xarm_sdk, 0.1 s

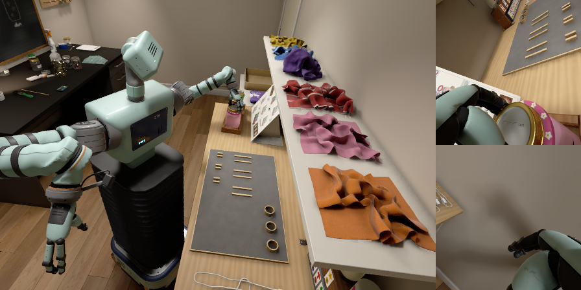R 358 -460 321, 0 0 -100, 50 -87 0, 81, tips 13 -10 103, 18 89 104, 3 90 105. L 129 612 147, 0 0 -100, -96 27 0, 69, tips 14 2 105, 17 -81 106, 2 -80 105. Base. Camera 759 -533 852, -42 67 -61, 81 58 7
right.set_servo_cartesian([358.0, -459.7, 321.4, -180.0, 0.0, 30.0])
right.set_gripper_position(850)
right.move_thumb(12.6, -10.3, 103.3)
right.move_index(17.8, 89.0, 104.3)
right.move_middle(3.4, 89.6, 105.3)
left.set_servo_cartesian([129.0, 612.0, 146.7, 180.0, 0.0, -105.6])
left.set_gripper_position(730)
left.move_thumb(14.1, 1.7, 104.6)
left.move_index(17.4, -80.5, 105.8)
left.move_middle(2.0, -79.7, 105.2)
base.move(0.0, 0.0, 0.0)

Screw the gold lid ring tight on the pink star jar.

right.set_servo_cartesian([357.8, -459.8, 321.4, -179.9, 0.0, 30.0])
left.set_servo_cartesian([129.1, 611.4, 148.2, 180.0, -0.1, -103.6])
left.set_gripper_position(752)
left.move_thumb(16.1, 2.7, 104.6)
left.move_index(16.3, -81.7, 105.9)
left.move_middle(1.7, -81.2, 105.2)
base.move(0.1, 0.0, 0.0)
